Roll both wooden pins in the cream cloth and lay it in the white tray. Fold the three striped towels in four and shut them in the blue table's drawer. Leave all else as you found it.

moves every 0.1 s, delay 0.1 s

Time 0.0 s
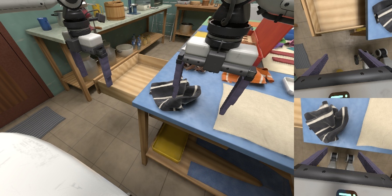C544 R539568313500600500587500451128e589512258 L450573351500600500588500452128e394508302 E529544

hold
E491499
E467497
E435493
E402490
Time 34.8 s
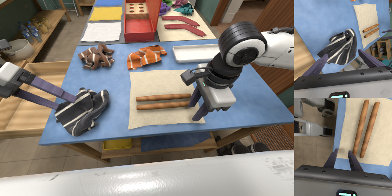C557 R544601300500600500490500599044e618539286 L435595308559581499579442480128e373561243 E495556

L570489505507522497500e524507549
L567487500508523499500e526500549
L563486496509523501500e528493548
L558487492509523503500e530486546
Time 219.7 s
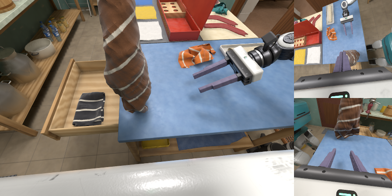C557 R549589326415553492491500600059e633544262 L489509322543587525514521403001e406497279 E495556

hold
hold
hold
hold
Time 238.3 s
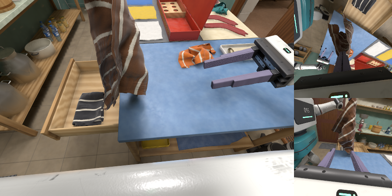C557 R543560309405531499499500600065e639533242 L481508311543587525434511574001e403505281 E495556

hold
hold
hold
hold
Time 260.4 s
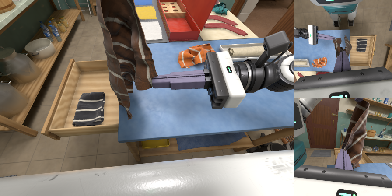C557 R506558300403523511511500599002e636538255 L486511310507600504402508481001e424479272 E495556

R506493498500499497500 L496500497502506499500
R507492499500499497500 L496500496501506499500
R507491498500499496500 L496501496501507498500
R508491498500498496500 L496501496501508498500
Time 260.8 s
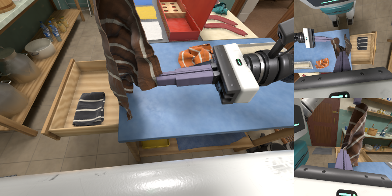C557 R509555300404528510510499600002e637536253 L484511308509599506401510490001e419480272 E495556

R508490498501498495500 L495501496502508499500
R509490499501499495500 L495501495502508499500e489501495
R509490498500499495500 L495501495502508498500
R508489498500498495500 L495500495502508498500
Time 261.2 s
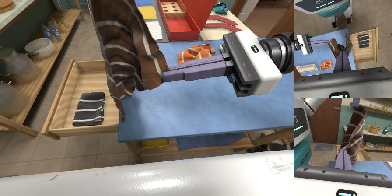C557 R512550299407535508508498600002e637534251 L482512306512599508401512503001e414481270 E495556

R508489499500498495500 L495501495502508498500
R508489498500498495500 L495501495502509498500
R507488498500499495500 L495500495502509498500
R507488498500499495500 L496501495502509498500
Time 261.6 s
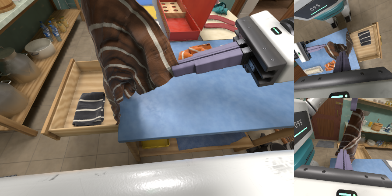C557 R516546298409541506505497600002e637533252 L480512304516598509402515515001e410483270 E495556

R507489498501498495500 L496501495502509498500
R507490498501498494500 L496501495502508499500
R505489499500499494500 L496501495502508499500
R504489499500499495500 L496501495502508499500
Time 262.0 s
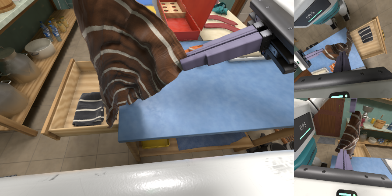C557 R519541297413549505503496600002e637531254 L478512302520597510405516528001e406486269 E495556

R504490499501499495500 L496500495502507498500e491503495
R504490498501499495500e496492508 L497500495502508498500
R503488498501499494500e496488509 L497500494502508499500
R503488499501499494500e494489512 L497501495503508499500
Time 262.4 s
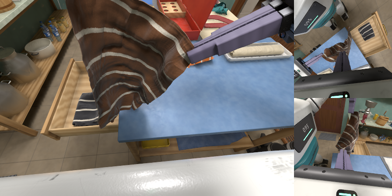C557 R521535297418557504501495600002e635527259 L476512299524596511411518541001e401488268 E495556

R503488499500499493500 L497501495503508498500
R503487498500499493500 L497501494503509498500
R503487498501499493500 L496501494503509498500
R504487499501499493500 L496501494503509499500
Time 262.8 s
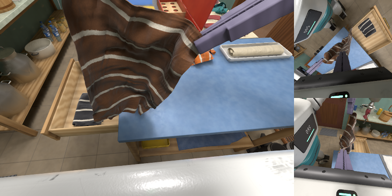C557 R522530296424564503500494600002e632524264 L475513297527595512416517552001e398490267 E495556

R504487499501499493500 L497500494503509499500
R503487499501499493500 L498500494503508498500
R503487499501499493500 L497501494503508498500
R503487499501499493500 L497501494503508499500
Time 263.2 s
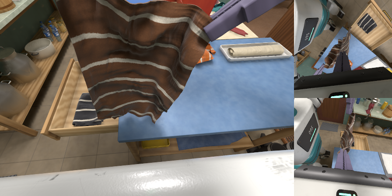C557 R524524295432573503497493600002e627517271 L473513294532594513425516564001e393494266 E495556

R503488499501499493500 L498500495503508499500
R503489498501499494500 L498500495503507499500
R502489499501499494500 L498501495503507499500e493503495
R502490499501499494500 L498501495502507499500
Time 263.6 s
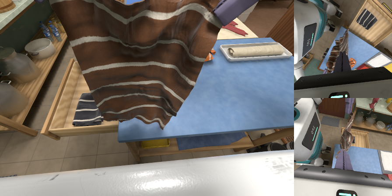C557 R525519295439579504496492600002e623512274 L472513292534593514432514572001e392495265 E495556

R502491499501500495500 L498500496502506499500
R502492500501500496500 L498500497502505499500
R502494500500499497500 L499500497501504499500
R501495500500499498500 L499500497501503499500
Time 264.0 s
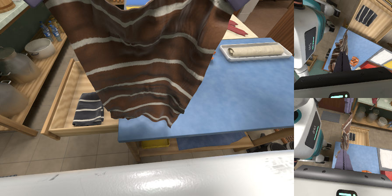C557 R526515295446584504494491599002e618506277 L471514290537592514440512579001e389497264 E495556

hold
hold
hold
hold
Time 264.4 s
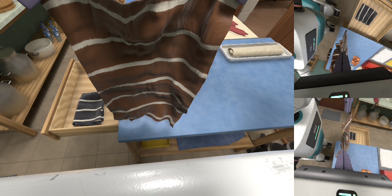C557 R527514295447585504493491599002e618505278 L471514289538591514442512581001e388498263 E495556

hold
hold
hold
hold
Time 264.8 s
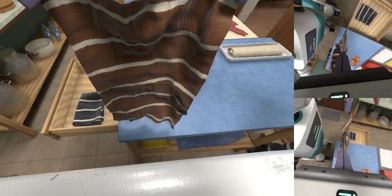C557 R527514295447585504493491599002e618506278 L471514289538591514442512580001e388498264 E495556

hold
hold
hold
hold
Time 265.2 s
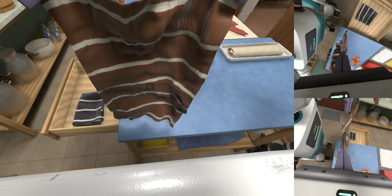C557 R527514295447585504493491599002e618506278 L471514290538591514442512580001e388498264 E495556

hold
R500500500500500499500
hold
hold
hold
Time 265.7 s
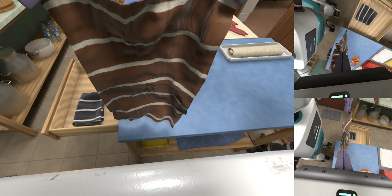C557 R527514295447585504494491599002e618505278 L471514289538591514442512580001e388498264 E495556

hold
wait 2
R500503500501500499500 L500503501501500500500
R500506501501500498500 L500506502501500501500
R500508503501500496500 L500508502501500501500
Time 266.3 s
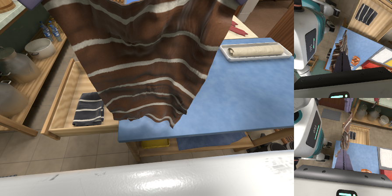C557 R527515295448585505494490599002e617505278 L471515290538591515442511580001e388498264 E495556

R500509503501500495500 L500509503501500501500
R499510503501501495500 L499511504501500502500
R499511504502501494500 L499512504502500502500
R500512504502500494500e496495501 L499512504502500502500
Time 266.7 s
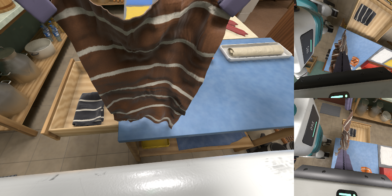C557 R527519296455589507494489599002e615504280 L471519291536592516441509581001e388500264 E495556

R499513504502500495500 L499512504
R499512505502500495500 L500512505501499501500e497502498
R499513506501501495500 L499513505501499502500
R499513506501501496500 L499513506501500502500
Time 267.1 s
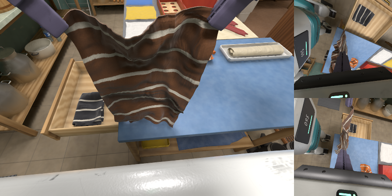C557 R526524298462592509493487599002e614503280 L471524293534592518441506580001e387501264 E495556

R500514507501500497500 L499514507501500502500
R500514509502500497500 L499515509501500503500
R499515510502500497500 L499515511500500503500
R499516512502501497500 L499516512500500503500
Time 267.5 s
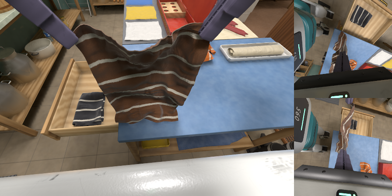C557 R526531302467594511493486599002e612504283 L470531297530594519440502580001e387504266 E495556

R499516514502501497500 L499516513501499503500
R499517514502500497500 L499517514501499503500
R499517514502500497500 L499517514501500503500
R499517515501500497500 L499517515501500503500e503503505
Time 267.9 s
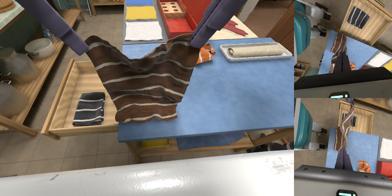C557 R525538308472595514493484598002e611506286 L470538303525595520439499580001e388506269 E495556

R498516516501500497500 L499516516500500503500e503502505
R498516516502501497500 L498516516500500503500
R499517517502501498500 L498517517501499503500
R499516516502500498500 L499516516501499503500
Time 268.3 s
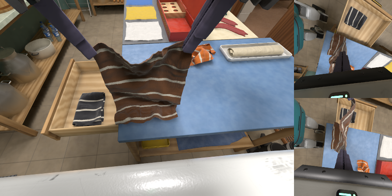C557 R525546315477596516493482598002e609509288 L469546310521596520439496579001e390508272 E495556

R499515516502500498500e496502504 L499515516501500502500
R498514516502500498500e495501504 L498515516501500502500
R498514516502500498500 L498514516501500503500
R499515516502501498500 L499514516501500503500
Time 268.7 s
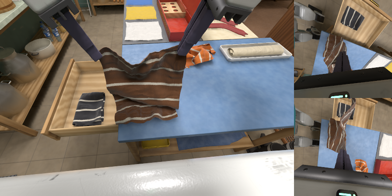C557 R524553322480596518493480598002e607510291 L469553317517596521439493579001e392511275 E495556

R499515517501501498500 L499514517501499502500
R499515517501500498500 L498515518501499502500
R498515518502500498500 L499515518501500502500
R498514519502500498500 L499514518501500502500
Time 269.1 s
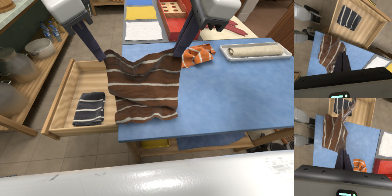C557 R524560330483597519493479598002e604513294 L468560325513597522439490578001e394513278 E495556

R499514518501500498500 L498514518501500502500e506502505
R499513518502501498500 L498514518501500502500
R498512518502501498500 L499512518502500502500
R498512518501500498500e492500505 L499512518502499502500
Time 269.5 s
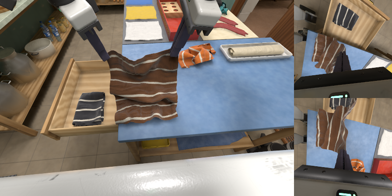C557 R523565337486597521493478597002e601514296 L467565332510597523439488578001e396514280 E495556

R498511518501500499500 L498511518501500502500
R499509518502500499500 L498509516501500502500e507519510
R499508516502500499500 L499505510e504521508
R499505509 L500503504e501511503
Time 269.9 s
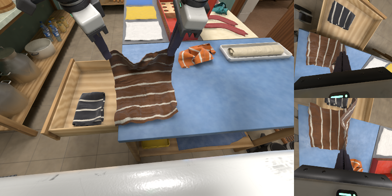C557 R522570345488597523493476597002e597515298 L467570340507597524439485578001e399519284 E495556

hold
hold
R500500500
hold
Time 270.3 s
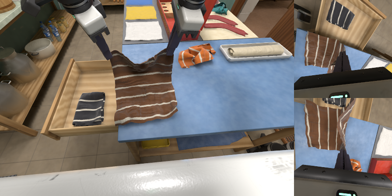C557 R522571347489597523492476597002e596516299 L467570341507597525439485578001e400522285 E495556

hold
hold
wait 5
R500501503 L498501504500498500500
R499503507 L497502508500495499500
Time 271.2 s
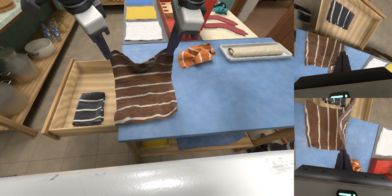C557 R522571347489597523492476597002e596516299 L466570341507597525439484578001e400522285 E495556

R498505510501500499500 L496504511500494499500
R498506511 L495505513501493499500
R498506512501500499500 L494505515501491499500
R498507513 L494505517500491499500
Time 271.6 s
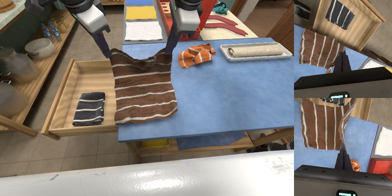C557 R521573351490597524492475597002e594517300 L465572345506596526432485572001e401522285 E495556

R497507513501500500500 L494506517501492499500
R497507514502500499500 L495506517501492499500
R498506514 L496505516501493499500
R498506513 L496504516501494500500
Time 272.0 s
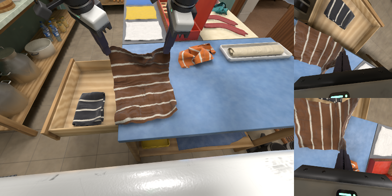C557 R520576357491596525492474596002e591518302 L462574353504596527423486562001e403524287 E495556

R499506513501500500500 L496504515501495500500
R499505513502501500500 L497504515501496500500
R498504513 L498504516501497500500
R498504514502500500500 L498503516501497499500
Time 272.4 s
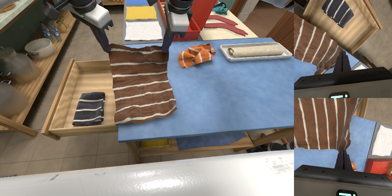C557 R519579363491596526493473596002e588520304 L460576360503596528418486556001e406525289 E495556

R498505515502500500500 L498504516502497499500
R498505515502500499500 L497504516502497500500
R498504515502500499500 L498504516502497500500e508499504
R498504515502500500500 L498503516502498500500e507499503
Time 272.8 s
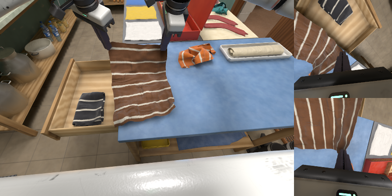C557 R518581369492596528493471595002e584522305 L459578367502596530416486552001e410526291 E495556

R498504514502500500500 L498503515502498500500e507501503
R498504514502500500500 L499504514502498500500e509500504
R499504513502500500500 L498503514502498500500e509500504
R499503512502500500500e493500502 L498502513502498500500
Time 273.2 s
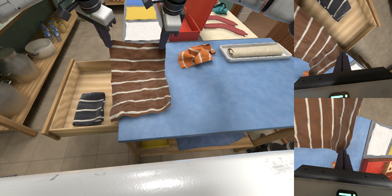C557 R517583376492595531492469595002e580523307 L459580373501595532414485549001e413526292 E495556

R499502511502500500500 L498502511502498500500
R499502509502500500500 L498503509
R499503507 L499502508501499500500
R499501507 L500501507
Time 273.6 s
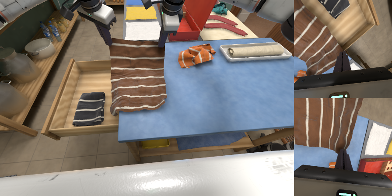C557 R517584380492594533493467594002e577524307 L458581379501594534413484546001e416526294 E495556

L500500504501499500500
R500500501
hold
hold
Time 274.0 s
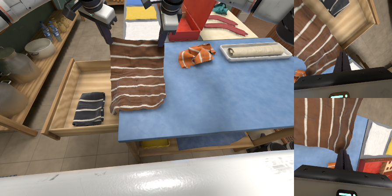C557 R517584382492594533492466594002e576524308 L458581380500594535412484545001e418527294 E495556

hold
hold
R500497496 L499498495
R500494492 L499495490500501501500
R500492488 L499492487
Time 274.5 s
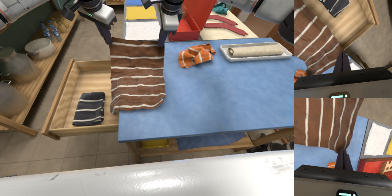C557 R517583380492594533493466594002e577523307 L457580378500594535413483546001e416526293 E495556

R499491486 L500491485499501500500
R500490485 L499490483499502500500
R499489483 L499490481
R500490482 L499491480500502501500
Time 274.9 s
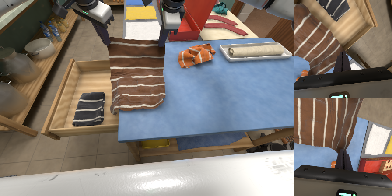C557 R517580375492594533492466594002e580522306 L457577372500594534414483548001e411525291 E495556

R500491482 L500492479500502501500
R500494482e508492496 L500494480500502500500
R500496482 L499496480499502500500
R500498483 L499499480499502501500
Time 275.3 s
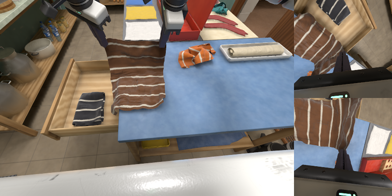C557 R517576367492594534492466594002e585518304 L457573363501594535415482550001e405523288 E495556

R500500482 L500500480500502501500
R500502481500500500500 L501502479500503500500
R500502481 L500503479500503500500
R500503481 L500504478500503501500
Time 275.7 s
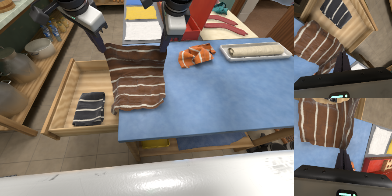C557 R517576358492594534493466594002e589518303 L457573354501594535418481553001e399524285 E495556

R500504481501500500500 L500504478500503501500e488498491
R500504481 L500504478500503500500
R500505480 L500505478500503500500
R501505481500500500500 L501506479501503501500
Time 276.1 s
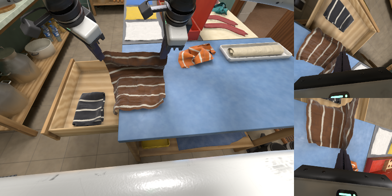C557 R517578350492593535493465593002e592518301 L457575344502593536420480557001e394524281 E495556

R501506482501500500500 L501506480501503501500
R500506482e506498497 L500506480500503500500
R500506483501500500500 L500506481500503500500
R500507484 L501508482501502501500
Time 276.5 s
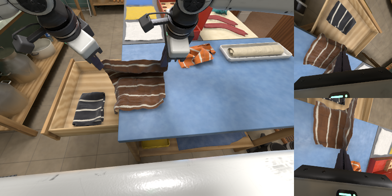C557 R517580341492593536493463593002e595518300 L457578335503593537423479560001e389525277 E495556

R501509484501500501500 L501509483501502501500
R501510484 L501511484501503501500
R500511485501499500500 L501512484501503500500
R500514485501499500500 L500514484501502500500
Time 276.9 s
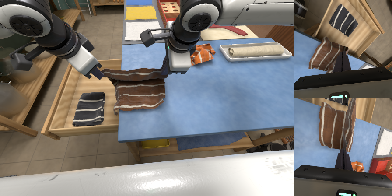C557 R517584334491592538493462592002e598519299 L458582327504592539426476563001e386527274 E495556

R501515485502500500500 L500516484501502501500
R501515486 L501516484502503501500
R501515487502500501500 L501516485
R500515488 L501516487501502500500
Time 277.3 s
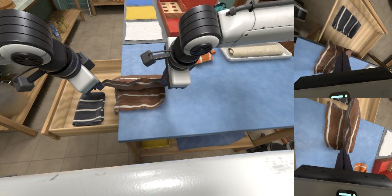C557 R518591328491591540493459591002e598522299 L458589320505591541428474565001e383531271 E495556

R501515489501500500500 L501516488501502500500
R501513490501500500500e498503501 L500515489502502501500
R501512490502500500500 L500513490
R500510492 L501512490501501500500
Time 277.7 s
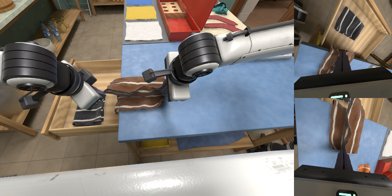C557 R518597323490590542493457590002e599525300 L459596315505590543430472566001e382534270 E495556

R500510492501500500500 L501511492501501500500
R500509493 L500511492
R501510493501500501500 L500510492501501501500
R501510494 L501510493
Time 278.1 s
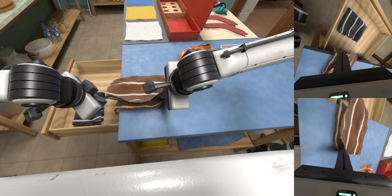C557 R518602319490589544494456589002e598528300 L459602311505589545432471567001e381538269 E495556

R501509494501500500500 L501511493501501500500
R500508494 L501510493501501500500
R500507495501500500500 L500509494
R500507496 L500508495501501500500
